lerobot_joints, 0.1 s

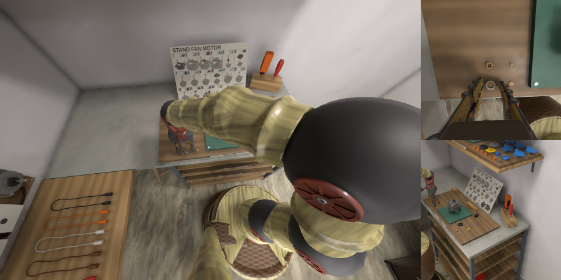R joints -48 -8 28 109 0 50 39, 324 323 43, 0 0 -100, 15 -99 0, 39. Torso joints 24. Camera 38 196 677, 47 1 -88, 3 -100 0
{"j1.pos": -47.7, "j2.pos": -7.5, "j3.pos": 27.8, "j4.pos": 109.1, "j5.pos": 0.0, "j6.pos": 50.5, "j7.pos": 38.8, "grip.pos": 30, "t1.pos": 24.4}

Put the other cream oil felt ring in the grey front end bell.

{"j1.pos": -47.7, "j2.pos": -7.5, "j3.pos": 27.8, "j4.pos": 109.1, "j5.pos": -0.1, "j6.pos": 50.6, "j7.pos": 38.6, "grip.pos": 13, "t1.pos": 24.4}
